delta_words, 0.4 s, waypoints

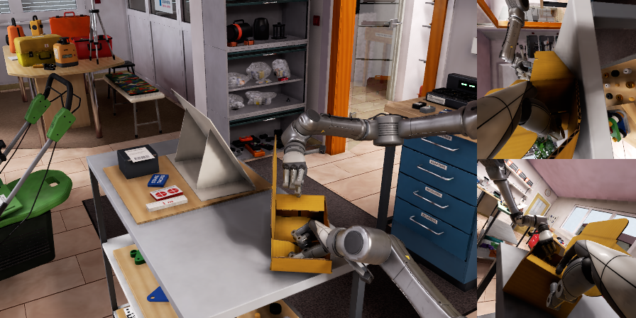R 159 624 1170, -5 85 -52, -17 -52 -83, 8, tips 17 32 122, 19 67 120, 7 47 79, -11 43 70. L 114 662 950, -81 56 17, -14 10 -98, 0, tips 19 -44 122, 20 -58 123, 7 -49 68, -11 -47 60. Base. Camera 692, -1 39 92, 100 2 0

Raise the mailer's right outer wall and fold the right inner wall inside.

R left 1 down 19 near 5 tipaway 18 tipright 2 close 8t500504500i500500503m499500500r500500500 L down 5 near 1 tipleft 1t504473484i505522485m500501500r500500500 B500500500
